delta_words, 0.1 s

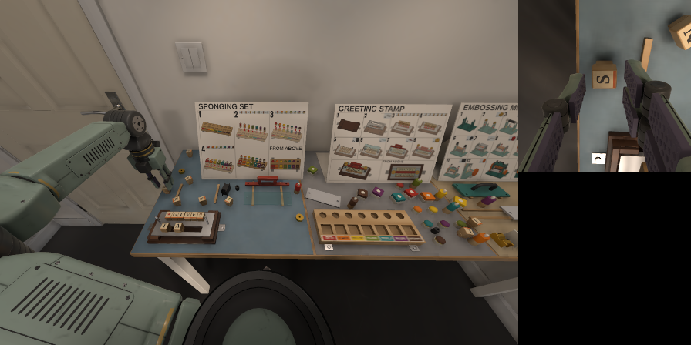R -355 485 417, 0 100 0, 100 0 5, 35. Base. Head 0 46. Camera 540, 0 72 70, 100 0 0

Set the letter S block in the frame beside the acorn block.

R down 11 tipaway 0 B500500500
